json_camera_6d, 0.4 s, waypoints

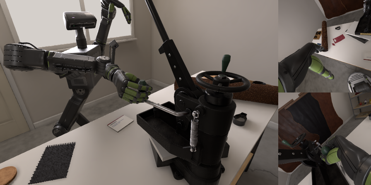R 32 -10 527, 95 32 1, -14 45 -88, 1, tips 15 34 123, 21 49 123, 4 52 123, -12 56 121, -28 60 109. L -118 -408 893, 3 89 45, -100 0 7, 96, tips 15 12 123, 21 -106 124, 4 -106 125, -13 -107 122, -28 -104 102. Camera 555, -4 -89 -45
{"right": {"position": [0.032, -0.010, 0.527], "rotation": [0.290, -0.832, -0.473, -0.141, 0.451, -0.881], "gripper": 0.001, "thumb": [0.015, 0.034, 0.123], "index": [0.021, 0.049, 0.123], "middle": [0.004, 0.052, 0.123], "ring": [-0.012, 0.056, 0.121], "little": [-0.028, 0.060, 0.109]}, "left": {"position": [-0.118, -0.408, 0.893], "rotation": [-0.066, 0.447, -0.892, -0.997, 0.002, 0.075], "gripper": 0.096, "thumb": [0.015, 0.012, 0.123], "index": [0.021, -0.106, 0.124], "middle": [0.004, -0.106, 0.125], "ring": [-0.013, -0.107, 0.122], "little": [-0.028, -0.104, 0.102]}}

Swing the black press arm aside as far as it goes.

{"right": {"position": [0.012, 0.029, 0.453], "rotation": [0.298, -0.856, -0.421, 0.025, 0.448, -0.894], "gripper": 0.000, "thumb": [0.017, 0.053, 0.117], "index": [0.021, 0.045, 0.121], "middle": [0.004, 0.053, 0.123], "ring": [-0.012, 0.055, 0.120], "little": [-0.028, 0.060, 0.109]}, "left": {"position": [-0.119, -0.408, 0.893], "rotation": [-0.066, 0.449, -0.891, -0.997, 0.002, 0.075], "gripper": 0.096, "thumb": [0.015, 0.012, 0.123], "index": [0.021, -0.106, 0.124], "middle": [0.004, -0.106, 0.125], "ring": [-0.013, -0.107, 0.122], "little": [-0.028, -0.104, 0.102]}}
